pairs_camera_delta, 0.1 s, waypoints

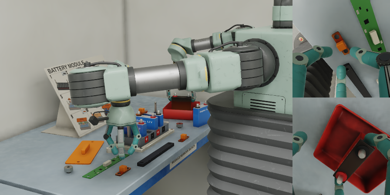R 167 -8 1946, 12 85 52, -27 53 -80, 104, tips 0 -70 146, 50 23 148, -51 23 148. L -73 166 1312, 3 97 23, -87 -9 49, 35, tips 0 26 146, 22 -13 147, -22 -13 147. Base. Camera 1392, -2 -97 -23

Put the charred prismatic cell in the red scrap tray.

R: position x=+0 y=-1 z=+0 rotation rx=+0.0 ry=+0.0 rz=-0.1 grip=-14 thumb thumb_x=+0 thumb_y=+0 thumb_z=+0 index index_x=-24 index_y=-5 index_z=-2 middle middle_x=+24 middle_y=-6 middle_z=-2 | L: grip=-1 thumb thumb_x=+0 thumb_y=-1 thumb_z=+0 index index_x=+0 index_y=-1 index_z=+0 middle middle_x=+0 middle_y=+0 middle_z=+0 | base forward=-1 left=+0 turn_left=+0.0
